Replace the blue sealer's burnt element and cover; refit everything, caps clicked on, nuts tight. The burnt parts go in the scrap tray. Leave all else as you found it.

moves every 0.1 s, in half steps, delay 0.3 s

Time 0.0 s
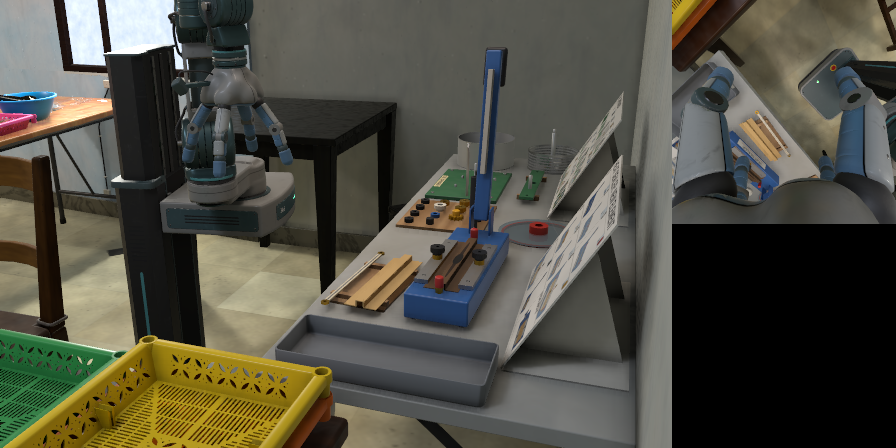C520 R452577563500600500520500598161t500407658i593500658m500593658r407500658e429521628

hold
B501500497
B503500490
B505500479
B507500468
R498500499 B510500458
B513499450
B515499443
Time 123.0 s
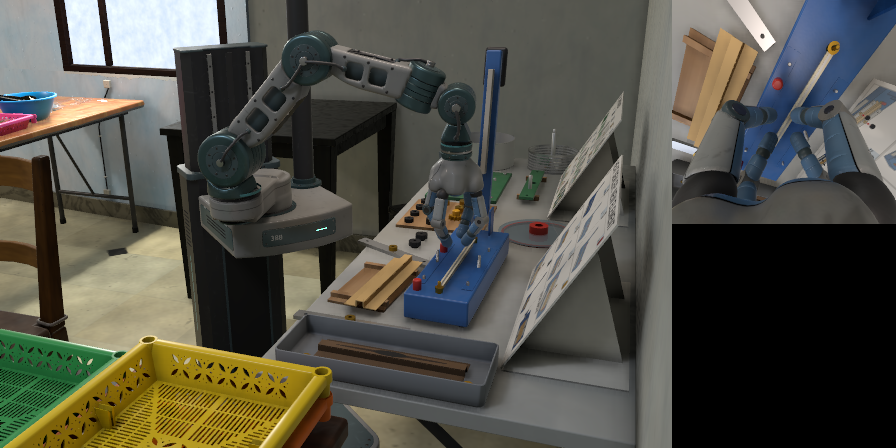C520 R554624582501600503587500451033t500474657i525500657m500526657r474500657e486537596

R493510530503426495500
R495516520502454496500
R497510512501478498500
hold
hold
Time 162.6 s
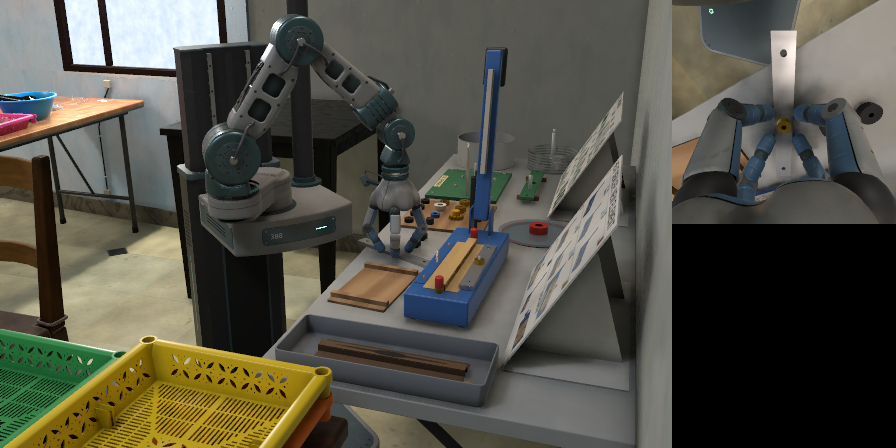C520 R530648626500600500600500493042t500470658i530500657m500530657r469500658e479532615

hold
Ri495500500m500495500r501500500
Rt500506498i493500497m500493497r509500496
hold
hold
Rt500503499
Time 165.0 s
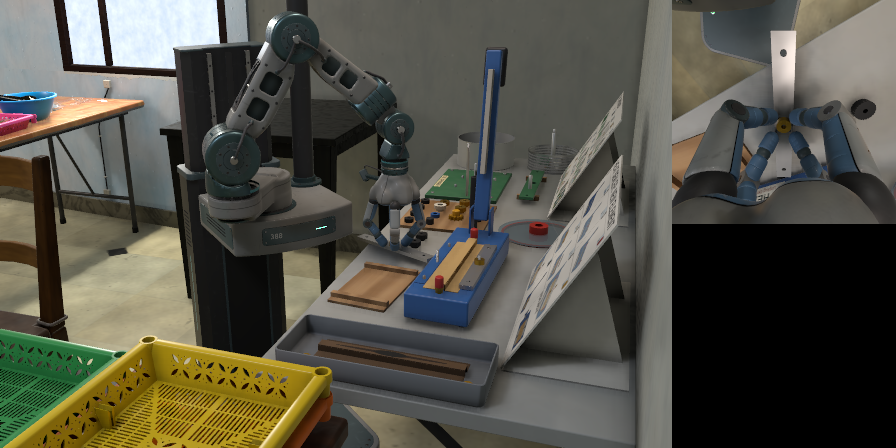C520 R529643626500600500600500493028t500476656i523500656m500523656r476500656e477530614

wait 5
R500506500
R500516500
R500522500
R498520499
R498512499
hold
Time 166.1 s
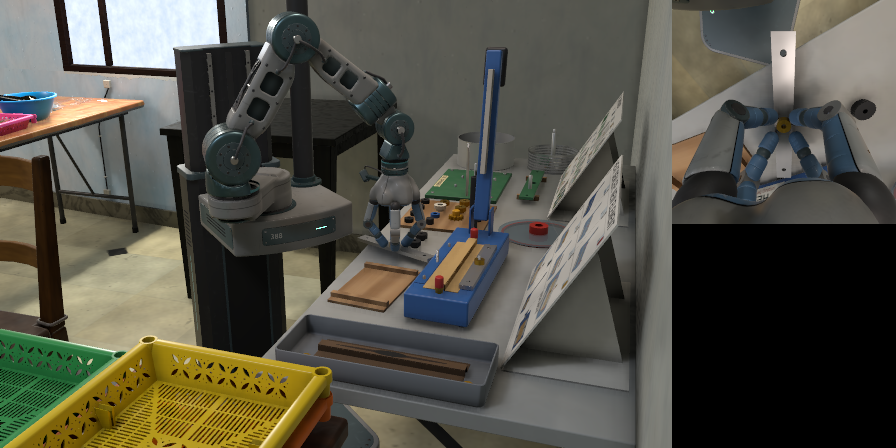C520 R530645626500600500600500493028t500476656i523500656m500523656r476500656e479531615

hold
Rt500511494i481500490m500481490r521500489
Rt500510496i483500492m500483492r518500491
Rt500509496i485500493m500485493r517500492
Rt500508497i486500494m500486494r515500493
Rt500507497i487500494m500487494
Ri488500494r514500494
Rm500488494r513500494
Rt500506497
R498502499t500508496i486500493m500486493r516500492
R498492499t500513494i479500489m500479489r522500488
R498482499i478500488m500478488r523500487
R500472500
R502472501
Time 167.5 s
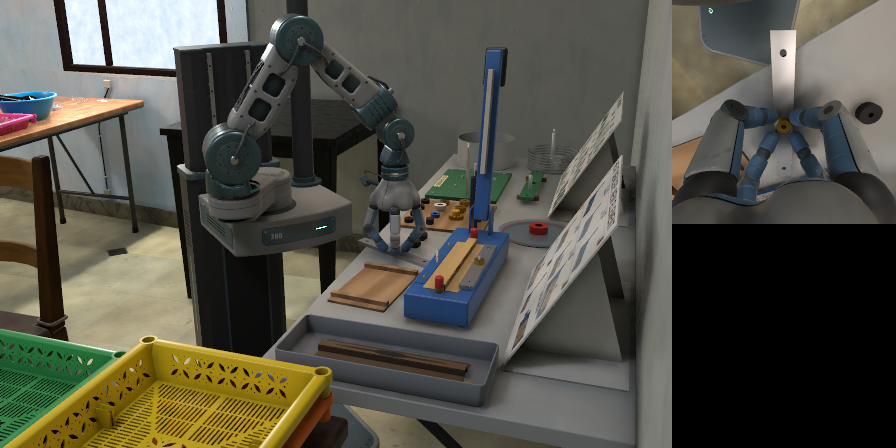C520 R529647626500600500600500493029t500476655i523500656m500523656r476500656e479531615

R502482501
hold
Rt500502499i496500498r524500487
hold
hold
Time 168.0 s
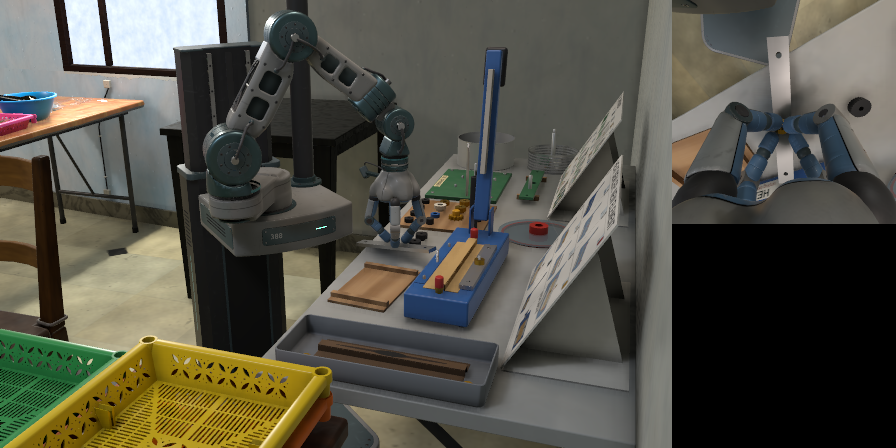C520 R529642626500600500600500493018t500487651i506500647m500523656r476500656e476529614

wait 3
Rt500499501i501500501m500482491r520500490
Rt500493503i509500505m500491496r511500495
Rt500488505i517500508m500501500r501500499
Rt500493503i511500506m500495498r506500497
Rt500504499i496500498m500485493r516500493
Rt500513494i483500490m500477488r524500488
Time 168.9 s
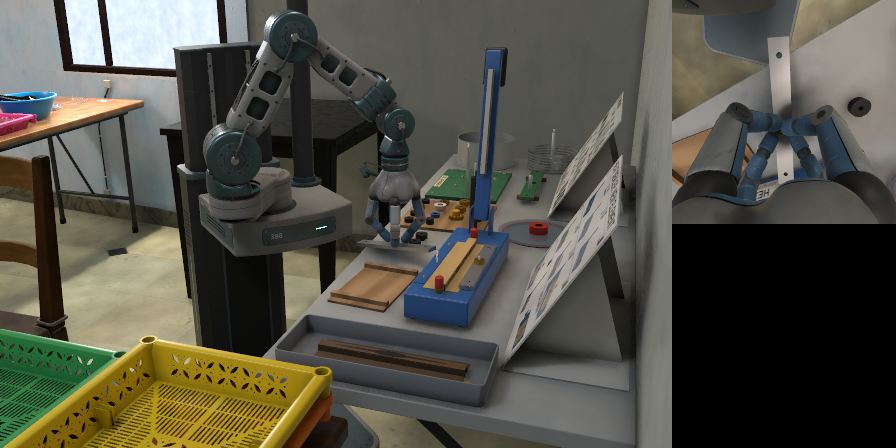C520 R529642626500600500600500493022t500482653i510500650m500523656r476500656e476529614

hold
Rt500505497i491500495m500478488r524500487
Rt500499501i500500501m500482491r520500490
Rt500493504i509500505m500491496r511500495
Rt500488506i517500508m500501500r501500500
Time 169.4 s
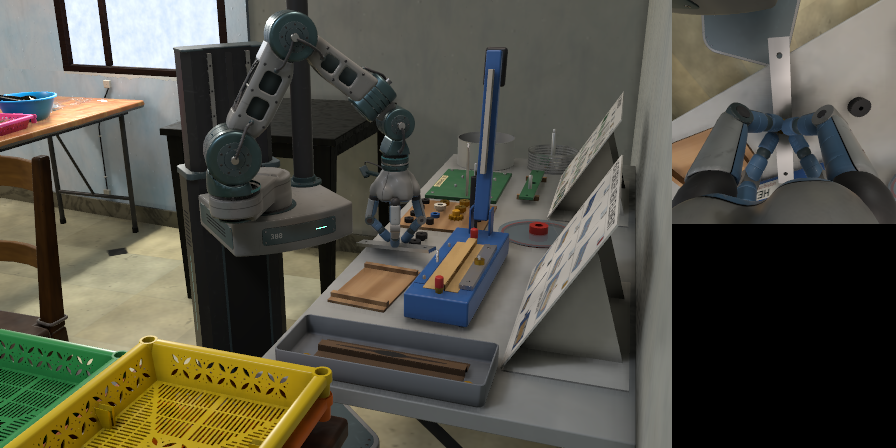C520 R529642626500600500600500493017t500487651i507500648m500523656r476500656e476529614

Rt500493503i510500505m500495498r506500497
Rt500504498i495500497m500485493r516500492
Rt500515493i480500489m500476488r525500487
Rt500513494i482500490m500481490r519500490
Rt500495505i508500507m500508507r491500507
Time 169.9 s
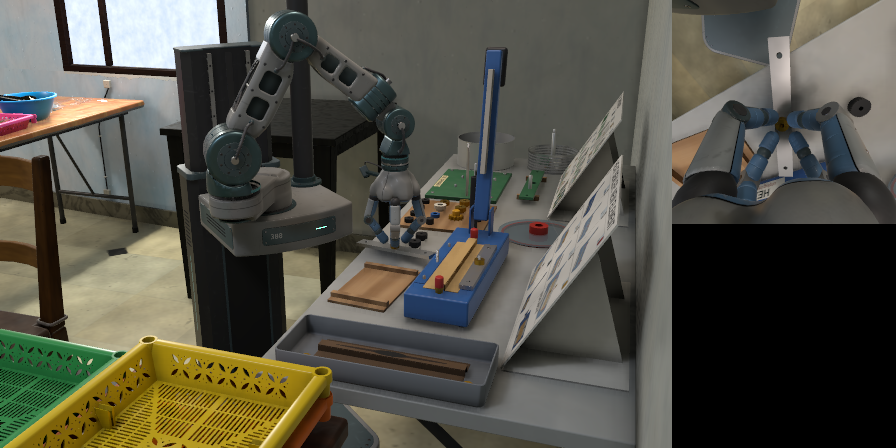C520 R529642626500600500600500493021t500479655i517500654m500518654r482500654e476529614

Rt500493506i509500508m500508507r491500508
Rt500496504i507500506m500506505
Rt500502501i500500502m500500502r499500502
Rt500504501i497500501m500497501r503500501
Rt500504500i496500500m500496500r505500500
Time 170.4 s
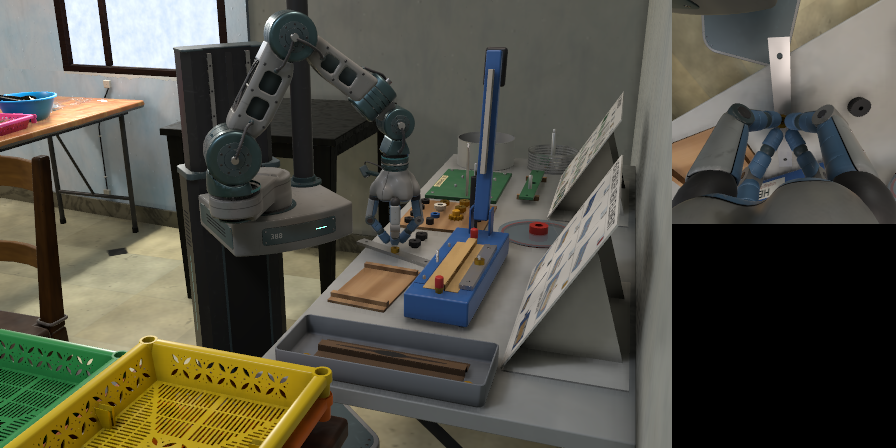C520 R529642626500600500600500493018t500481657i517500657m500517657r483500657e476529614

Rt500505500i495500500m500495500
Rt500505500i495500500m500495500r505500500
Rt500505500i495500500m500496500r505500500
Rt500505500i495500500m500495500r505500500
R501498498500498500500t500491499i510500499m500509499r491500499
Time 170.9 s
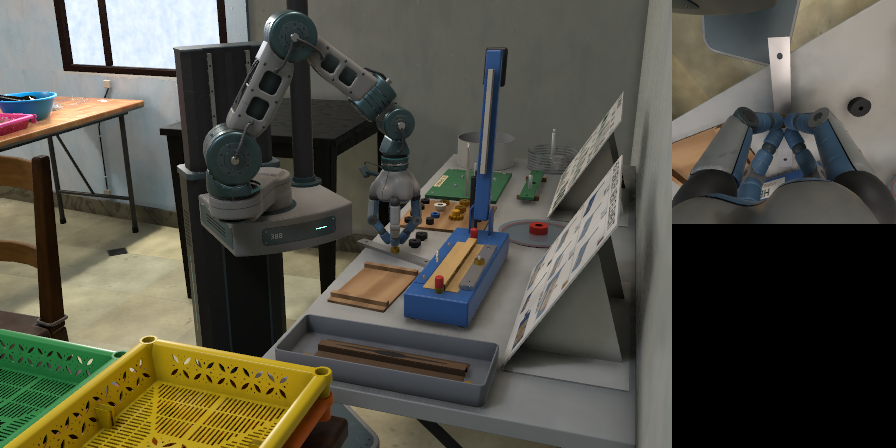C520 R529642626500600500600500493007t500487658i512500658m500513658r487500658e476529614

R500494496500494500500t500484500i519500499m500519499r481500499
R500492496500492500500t500485499
R501494498500494500500t500489500
hold
Rt500497500m500501500
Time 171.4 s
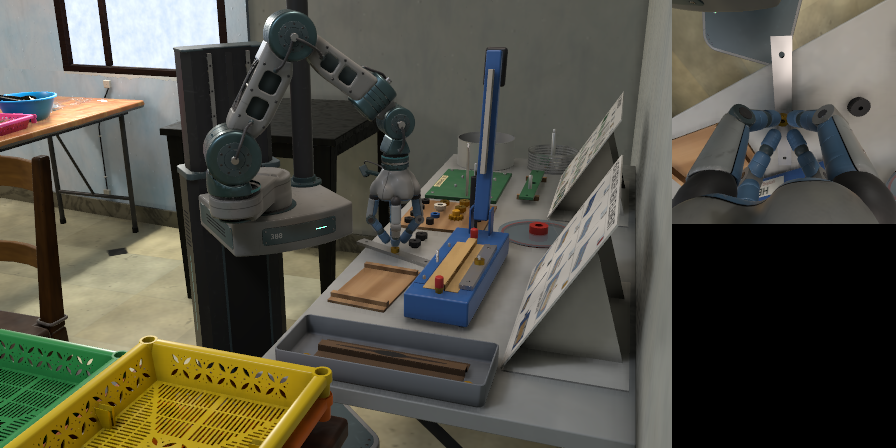C520 R529641625500600500600500496032t500475658i526500658m500526658r474500658e475529614

hold
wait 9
R499502497t500510500i490500500m500491500r510500500
R500504496t500513500i488500500m500488500r512500500
Rt500512500i487500500m500488500r513500500
Rt500503498i495500498m500495498r505500498
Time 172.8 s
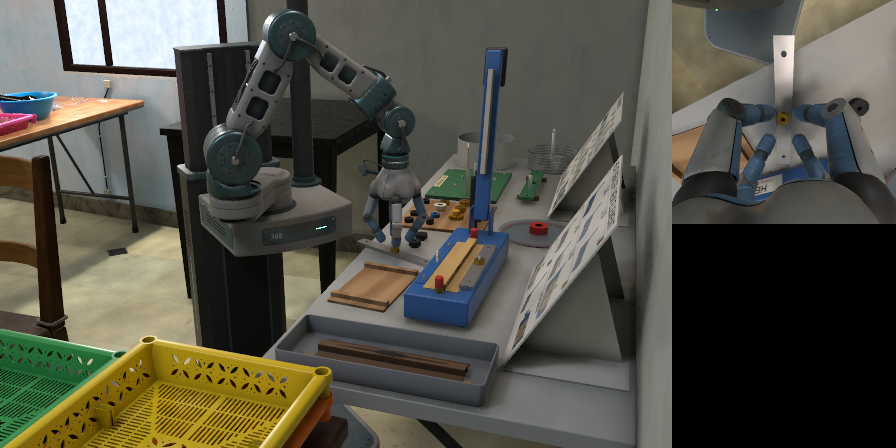C520 R530640625500600500600500497038t500472658i529500658m500529658r471500658e476529613

Rt500509496i487500494m500487494r513500494
Rt500503499i495500498m500496498r504500498
Rt500508497i489500495m500489495r511500495
Rt500511494i484500491m500485491r516500491
Rt500512494i482500490m500483490r518500490
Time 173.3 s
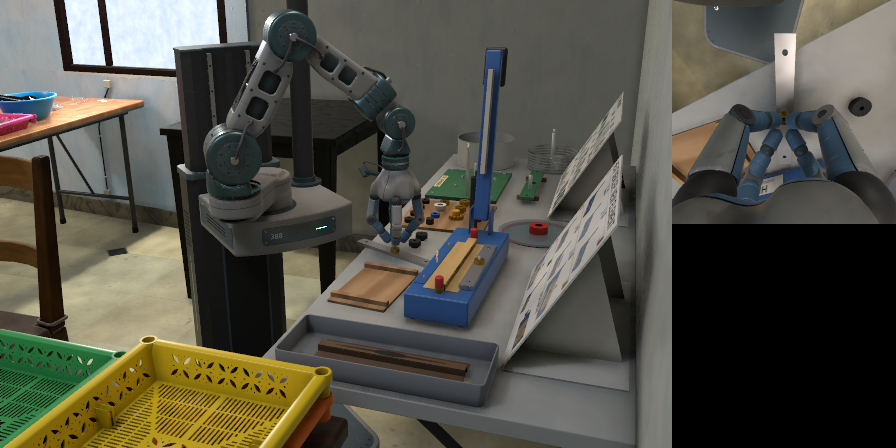C520 R530641625500600500600500497007t500487655i512500654m500513654r487500654e476529613

Rt500505498i492500496m500492496r508500496
Rt500498501i501500501m500501501r499500501
Rt500495502i506500503m500506503r494500503
R498502499t500497501i502500501m500503501r497500501
R498512499
R500520500t500504498i494500497m500495497r506500497
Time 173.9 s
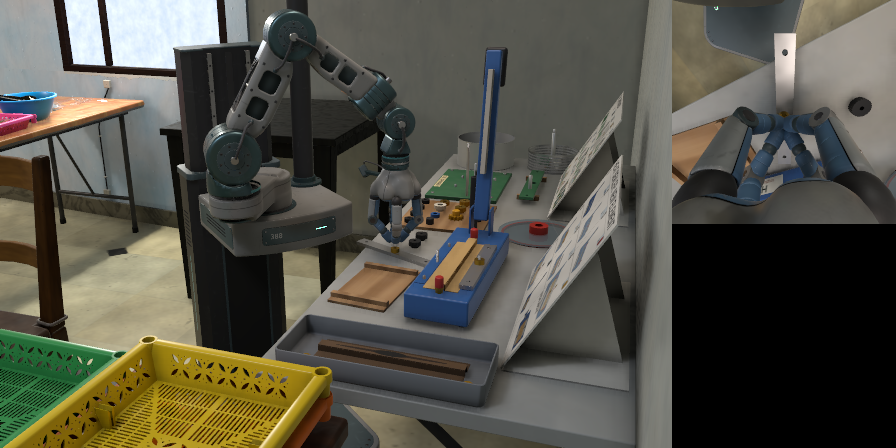C520 R530641625500600500600500497008t500487656i512500655m500513655r488500655e476529613

R500520500t500508497i489500494m500489495r511500495
R500512500t500509496i488500493m500488494r512500494
Rt500504498i493500496m500493497r507500497
R500502500t500495503i506500504m500505504r494500504
R501502503i507500504
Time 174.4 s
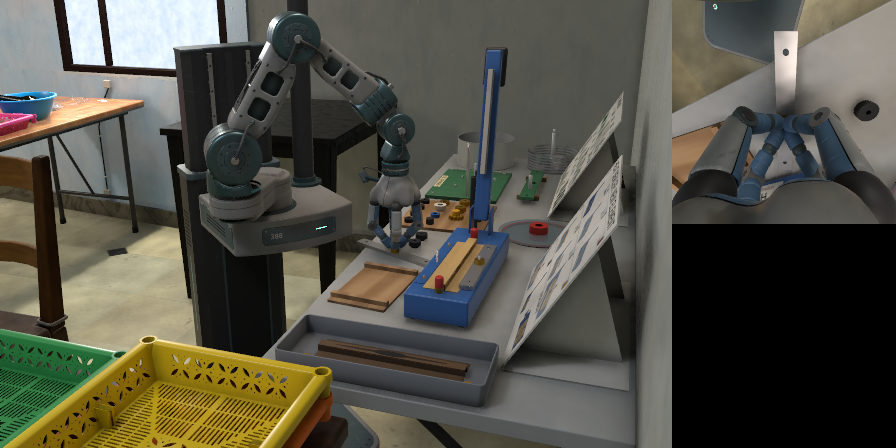C520 R530644625500600500600500497004t500489655i510500654m500511654r490500654e478530614

R500504504t500496502r494500503
R500504504t500499500m500501501
R499500502i502500501
R499496502r498500501
R500492500
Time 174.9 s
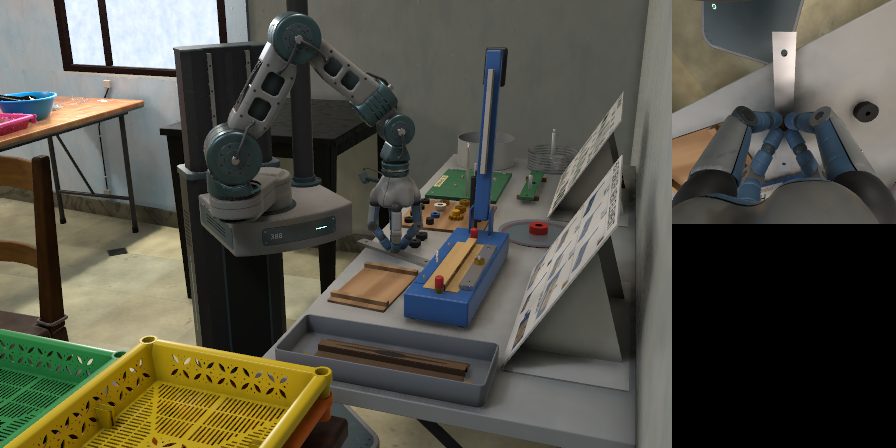C520 R530645625500600500600500497013t500484658i516500657m500516658r485500657e478530614

R500486500
R500482500
R500486500r501500500
hold
hold
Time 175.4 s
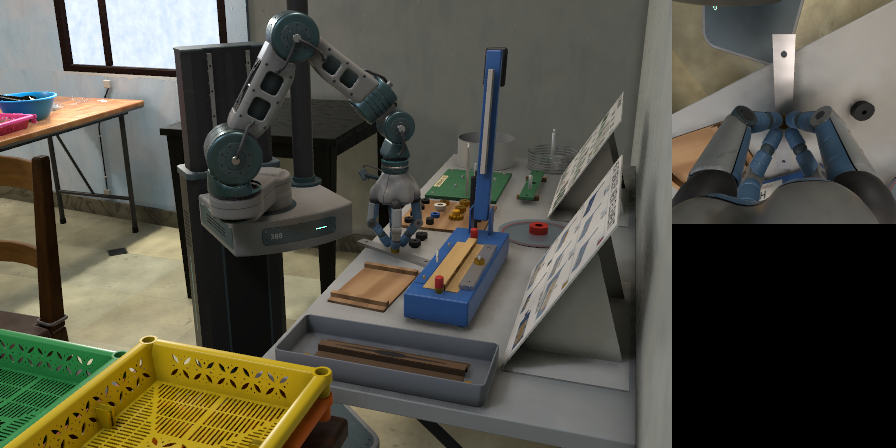C520 R530642626500600500600500497013t500484657i516500658m500516658r483500658e476529614

hold
R500496500t500488501i512500500m500512500r488500500
R500492500t500485500i514500500m500515500r485500500
Rt500488500
hold
hold
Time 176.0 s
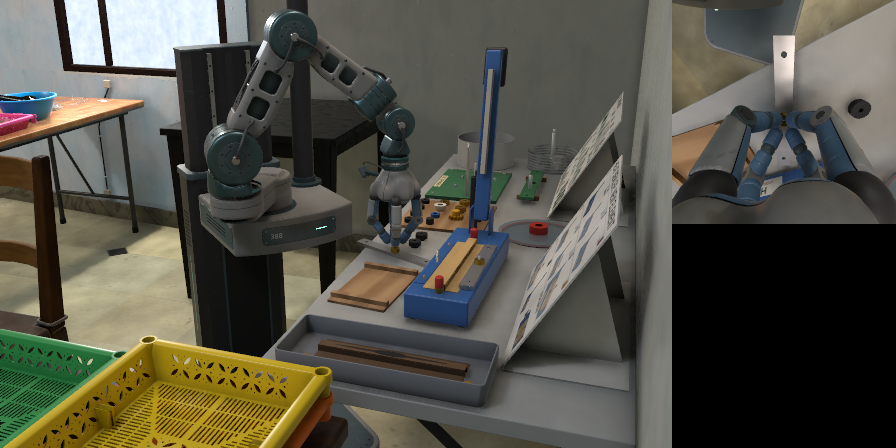C520 R530641626500600500600500497024t500478658i521500658m500521658r479500658e476529614

hold
hold
R499514497
R499530497
R500536500
R500532500
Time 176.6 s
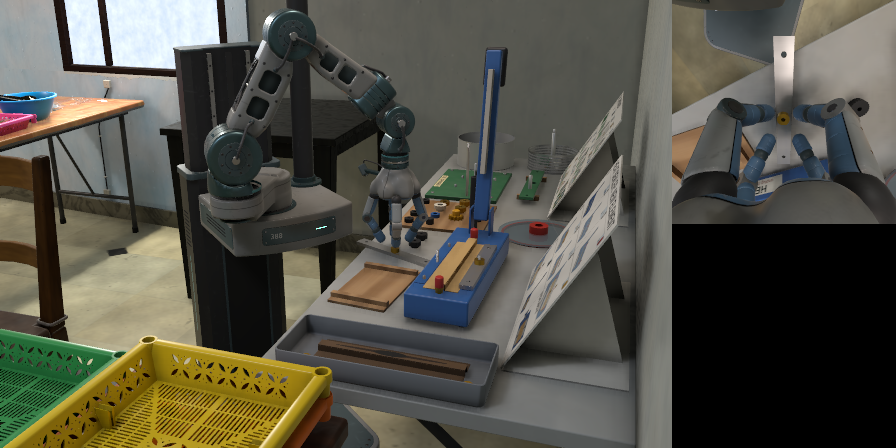C520 R530641626500600500600500497042t500470658i530500658m500531658r470500658e476529614

R500520500
hold
hold
Rt500505500m500494500r506500500
hold
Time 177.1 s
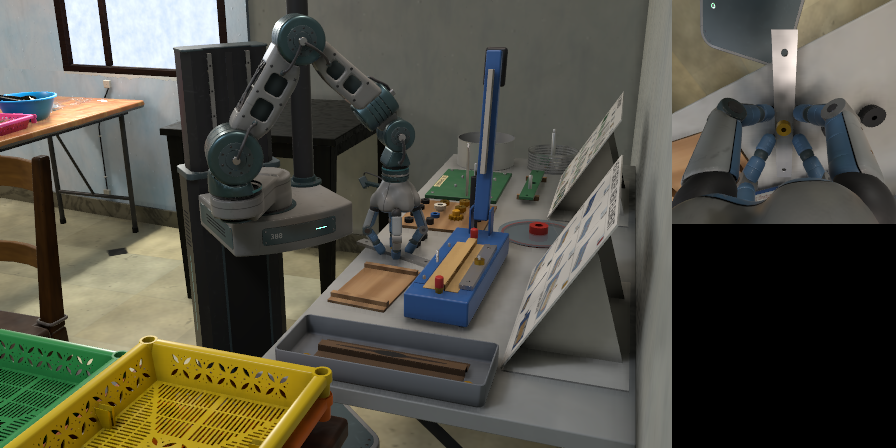C520 R530648625500600500600500497042t500470658i530500658m500531658r469500658e480531614

Rt500501500m500498500r501500500
Rt500502499i493500498m500495498r505500498
Rt500504498i490500497m500491496r508500496
Rt500505498
Ri493500498
Rm500493497
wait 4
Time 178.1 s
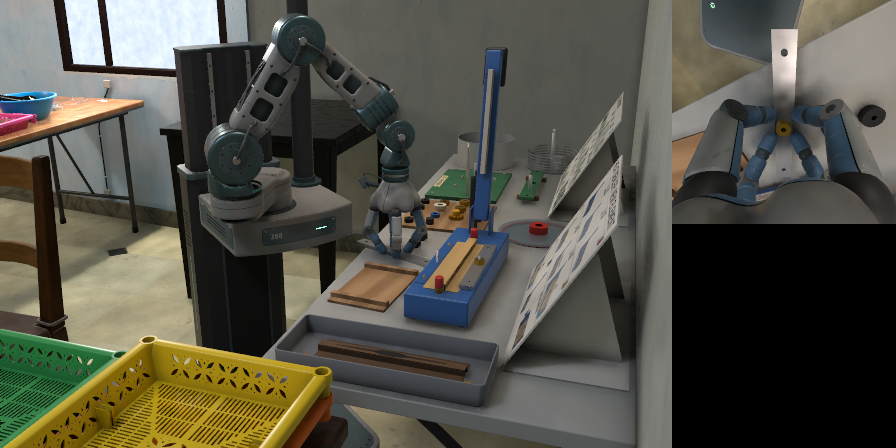C520 R530648625500600500600500497034t500473657i527500657m500526656r474500656e480531614

R498500499m500496499r505500499
R498498499t500504499i493500497m500496499
R500494500m500495498r506500498
R500492500t500503499i494500498m500494498r506500498
R500490500
R500490500
hold
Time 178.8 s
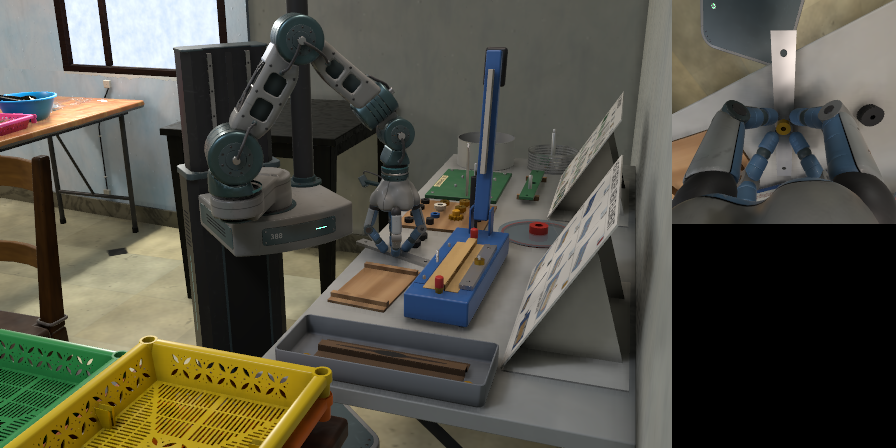C520 R530646625500600500600500497029t500476656i524500656m500524656r476500656e479531614

hold
R500498500
hold
hold
hold
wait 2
